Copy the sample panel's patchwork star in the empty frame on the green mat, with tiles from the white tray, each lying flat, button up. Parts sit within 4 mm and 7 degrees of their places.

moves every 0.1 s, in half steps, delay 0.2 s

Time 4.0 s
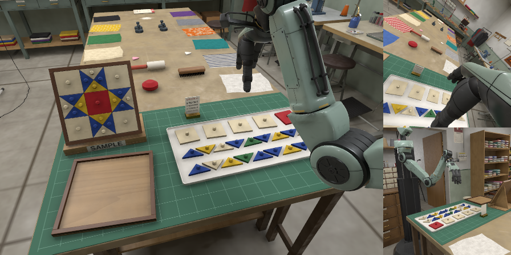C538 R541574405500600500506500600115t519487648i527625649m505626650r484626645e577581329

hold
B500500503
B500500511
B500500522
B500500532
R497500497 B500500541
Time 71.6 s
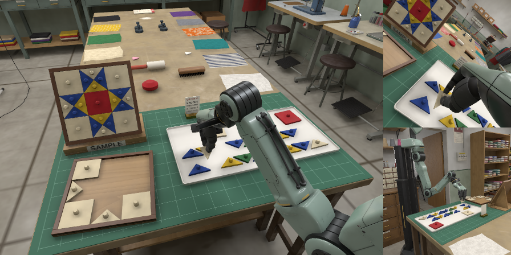C538 R512622382501600501467500594001t520542648i522570650m508554576r487551567e574614303

R403500458500470502500
R401500460500470502500
R403500460500472502500
R407504461500474502500
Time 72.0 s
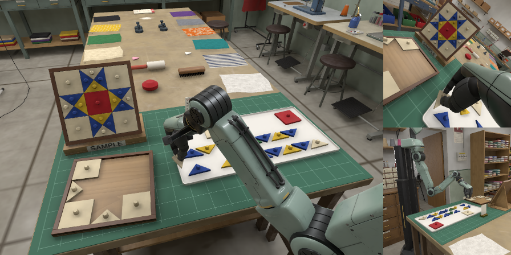C538 R490622373501600500447500585001t520542648i522570650m508554576r487551567e567612304

R416508465500476502500
R435516472499480504500
R453524481499486504500
R476530490500492502500
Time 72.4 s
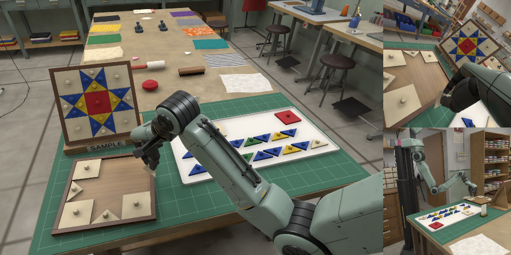C538 R471624365501600500432500573001t520542648i522570650m508554576r487551567e557609306

R492528498
R500518500
hold
hold
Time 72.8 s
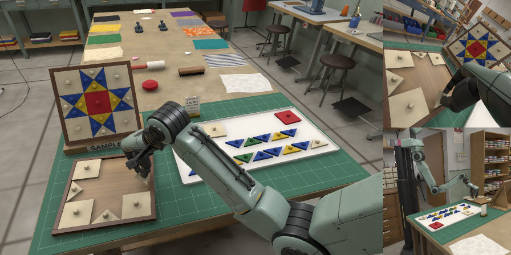C538 R466630363501600500428500569001t520542648i522570650m508554576r487551567e556609305

hold
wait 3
R500508502500498500500
R500518502500494500500
R500522500
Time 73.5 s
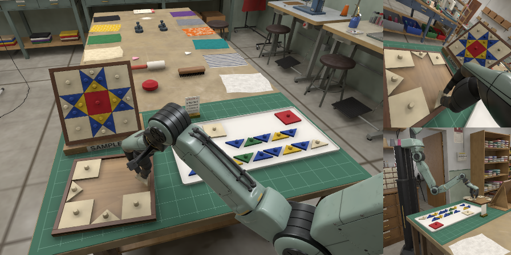C538 R466630363500600500428500569001t520542648i522570650m508554576r487551567e557610305

R502520500
R502514499
R504508499
R505504497
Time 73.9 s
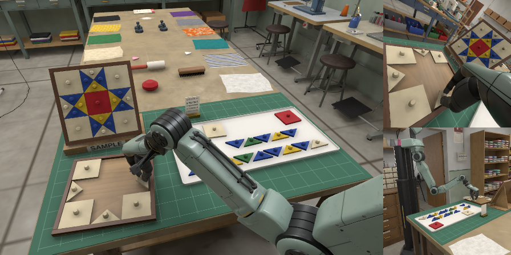C538 R466634363500600500426500567001t520542648i522570650m508554576r487551567e559610304

R505502497
R502502499
R502504500
hold
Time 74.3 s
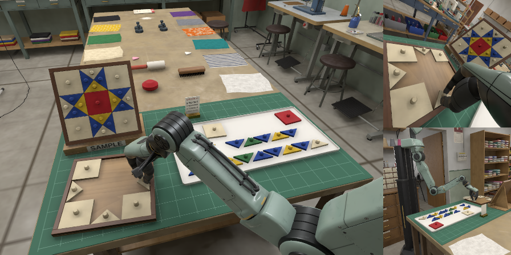C538 R467635363500600500426500567001t520542648i522570650m508554576r487551567e560611303

hold
hold
Rt500505499i501495499
Rt500499500i500499500
Ri500501500
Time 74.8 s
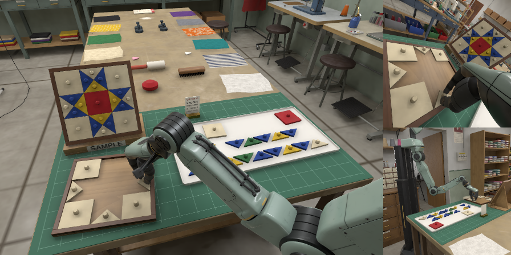C538 R467636363500600500426500567001t520542648i522570650m508554576r487551567e560611303

hold
Rt500500499i500501500
Rt500499500i499501500
Rt500495500i499505499m500500501r500500501
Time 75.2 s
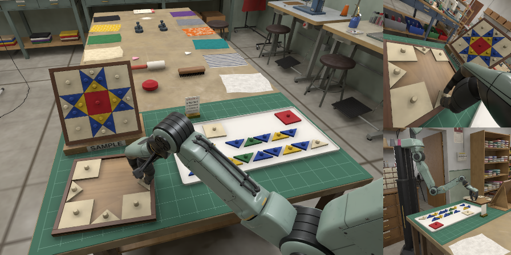C538 R467636363500600500426500567004t520540648i521571650m508554576r487551567e560611303

Rt500494500i499507499m500501504r500498506
Ri499505500m500498508r500499506
Rm500498509r500499507
R500490500m500499507r500499506
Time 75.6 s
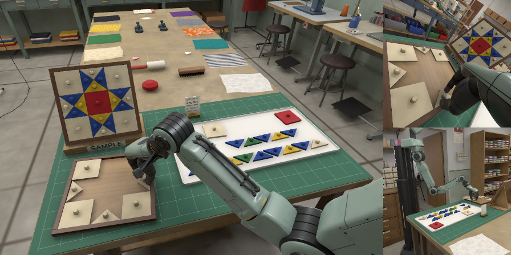C538 R467636363500600500426500567012t519535648i521577649m508555578r487550571e560611303

R500474500m500501504r500499505
R506462508m500500503r500499503
R520458521500502500500
R534464539500504500500m499500502r500500501
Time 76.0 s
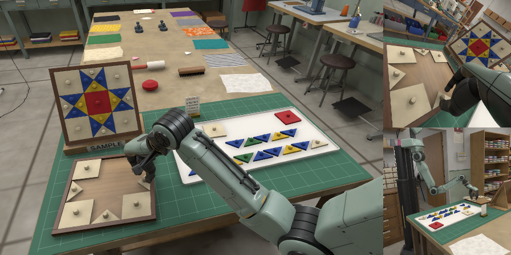C538 R467632363500600500426500567013t519534648i520578650m508553587r487549578e559610304

R550474555500506500500
R562486566498506500500m500500501
R565496571500506500500
R567500574500508498500
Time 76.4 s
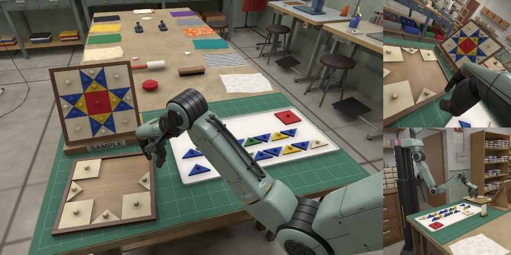C538 R476625373500600500429500570012t519534648i520578650m508553589r487549580e560610308

R567500574500508498500
R567500574500508500500
R567500574500508500500
R569498574500508498500
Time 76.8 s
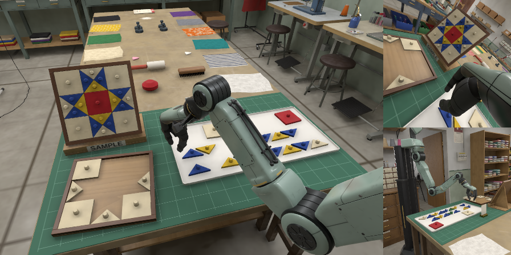C538 R491625389500600500432500574012t519534648i520578650m508553589r487549580e564610313

R569500574502508499500
R567500572502508500500
R567500572500508500500
R564502569500506500500
